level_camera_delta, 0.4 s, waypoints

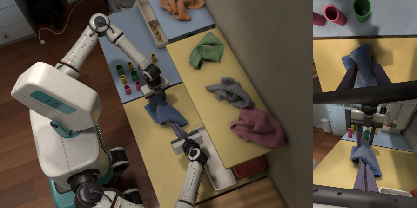R -34 1449 643, -34 53 77, 92 0 40, 4. L -114 1495 793, 4 100 -8, 89 0 46, 46. Base. Camera 1515, -8 88 47, 100 9 0

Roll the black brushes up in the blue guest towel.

R510519503495498497496 L500501500500500500499 B500500500
